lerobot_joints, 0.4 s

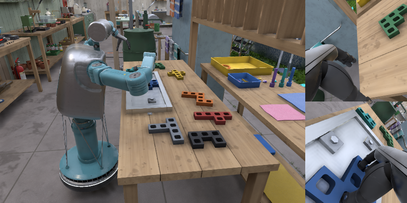R joints 113 66 -81 131 105 -63 -14, 441 -166 884, 6 -3 -100, 22 98 -1, 36, tips 15 13 125, 15 82 125, 6 45 63. L joints 143 99 -82 123 88 -97 31, 418 460 992, 0 0 -100, -98 -17 0, 96, tips 15 12 123, 21 -106 124, 4 -106 125. Torso joints 122. Base. Camera 58 -1370 1380, 29 85 -44, 94 -33 -1
{"right_j1.pos": 113.3, "right_j2.pos": 65.8, "right_j3.pos": -81.0, "right_j4.pos": 130.6, "right_j5.pos": 104.5, "right_j6.pos": -62.7, "right_j7.pos": -13.7, "right_grip.pos": 37, "right_thumb_x.pos": 15.1, "right_thumb_y.pos": 12.7, "right_thumb_z.pos": 124.5, "right_index_x.pos": 15.0, "right_index_y.pos": 82.4, "right_index_z.pos": 125.4, "right_middle_x.pos": 6.0, "right_middle_y.pos": 44.8, "right_middle_z.pos": 62.5, "left_j1.pos": 143.2, "left_j2.pos": 99.2, "left_j3.pos": -82.3, "left_j4.pos": 123.1, "left_j5.pos": 87.9, "left_j6.pos": -97.3, "left_j7.pos": 31.4, "left_grip.pos": 100, "left_thumb_x.pos": 15.2, "left_thumb_y.pos": 12.0, "left_thumb_z.pos": 123.1, "left_index_x.pos": 21.2, "left_index_y.pos": -105.7, "left_index_z.pos": 124.2, "left_middle_x.pos": 4.1, "left_middle_y.pos": -106.2, "left_middle_z.pos": 125.3, "t1.pos": 122.4, "forward.pos": 0.0, "left.pos": 0.0, "turn_left.pos": 0.0}

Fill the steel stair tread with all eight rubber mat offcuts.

{"right_j1.pos": 113.2, "right_j2.pos": 65.8, "right_j3.pos": -81.0, "right_j4.pos": 130.8, "right_j5.pos": 104.4, "right_j6.pos": -62.6, "right_j7.pos": -13.5, "right_grip.pos": 40, "right_thumb_x.pos": 15.8, "right_thumb_y.pos": 10.5, "right_thumb_z.pos": 124.4, "right_index_x.pos": 14.9, "right_index_y.pos": 84.8, "right_index_z.pos": 125.3, "right_middle_x.pos": 6.1, "right_middle_y.pos": 44.8, "right_middle_z.pos": 62.5, "left_j1.pos": 143.2, "left_j2.pos": 99.3, "left_j3.pos": -82.3, "left_j4.pos": 123.1, "left_j5.pos": 87.9, "left_j6.pos": -97.3, "left_j7.pos": 31.4, "left_grip.pos": 100, "left_thumb_x.pos": 15.2, "left_thumb_y.pos": 12.0, "left_thumb_z.pos": 123.1, "left_index_x.pos": 21.2, "left_index_y.pos": -105.7, "left_index_z.pos": 124.2, "left_middle_x.pos": 4.1, "left_middle_y.pos": -106.2, "left_middle_z.pos": 125.3, "t1.pos": 122.5, "forward.pos": 0.0, "left.pos": 0.0, "turn_left.pos": 0.0}
